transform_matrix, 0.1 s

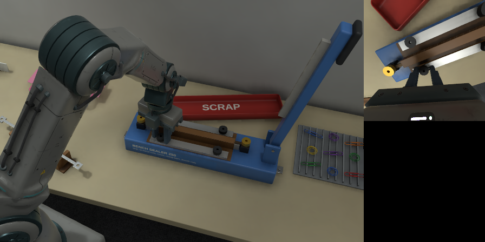R 480 -106 82, 1 -1 -100, -10 -99 1, 30. Base. Camera -138 -466 951, 60 29 -75, 46 -89 2
matrix: 0.994 -0.105 0.005 0.480 -0.105 -0.994 -0.012 -0.106 0.007 0.011 -1.000 0.082; gripper: 0.030
base: 0.000 0.000 0.000

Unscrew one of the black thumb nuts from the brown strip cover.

matrix: 0.883 -0.470 0.000 0.480 -0.470 -0.883 -0.013 -0.104 0.006 0.011 -1.000 0.082
